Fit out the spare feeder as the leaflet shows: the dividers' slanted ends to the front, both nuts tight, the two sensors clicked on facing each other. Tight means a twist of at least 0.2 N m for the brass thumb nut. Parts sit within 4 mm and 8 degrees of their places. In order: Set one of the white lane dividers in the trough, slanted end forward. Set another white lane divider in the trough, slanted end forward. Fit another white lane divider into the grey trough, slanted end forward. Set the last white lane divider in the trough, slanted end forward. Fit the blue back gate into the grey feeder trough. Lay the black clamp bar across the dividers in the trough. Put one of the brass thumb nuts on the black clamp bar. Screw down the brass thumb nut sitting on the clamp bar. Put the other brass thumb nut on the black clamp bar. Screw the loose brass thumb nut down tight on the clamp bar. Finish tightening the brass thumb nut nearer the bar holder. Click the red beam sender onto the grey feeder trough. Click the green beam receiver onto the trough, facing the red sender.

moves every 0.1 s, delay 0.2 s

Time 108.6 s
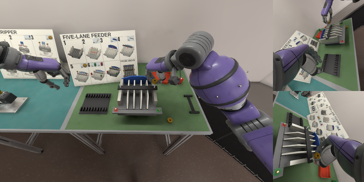C549 R521582335515597519424500565017t515531624i524564625m506561625r490543556e585576278 L424577323500600500423500436016t515468624i524438625m506438625r490459565e376528241 E500550

R501506500
R500506500
R500506500
R500508499
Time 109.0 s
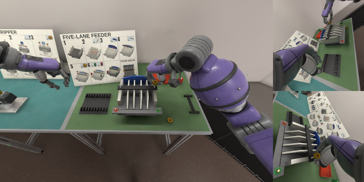C549 R522585335515597518424500565017t515531624i524564625m506561625r490543556e585577276 L424577323500600500424500436016t515468624i524438625m506438625r490459565e376528241 E500550

R500509499
R500506500
hold
R500500499
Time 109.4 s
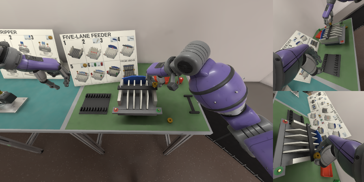C549 R522588335516597519424500565017t514531624i524564625m506561625r490543556e586578274 L424577323500600500423500436016t515468624i524438625m506438625r490459565e376528241 E500550

hold
Rt502512497i498492498m500495498
Rt501504499i499497499m500498499
Rt500499500i500501500m500501500
Rt500499500m500501500
Rt500498500i500502500m500502500
Rt500498500i500502500m500502500
Rt500494500i500506500m500507500r500499502
Rt501494500i500506500m500510499r500499505
